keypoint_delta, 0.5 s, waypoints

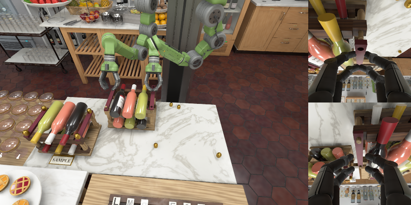R -254 600 686, -5 84 -54, 100 0 -9, 27, tips 18 -21 147, 18 21 147, -18 21 147, -18 -21 146. L -5 599 669, -4 78 -63, 100 0 -6, 16, tips 18 17 146, 18 -15 146, -18 -6 143, -18 5 143. Base. Camera 809, 0 73 69, 100 0 0

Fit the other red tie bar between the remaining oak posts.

R500500500505500499496500500t500500500i500500500m500500500r500501500 L501509499483502503514502502t500486494i500520491m500512494r500488494 B500500500
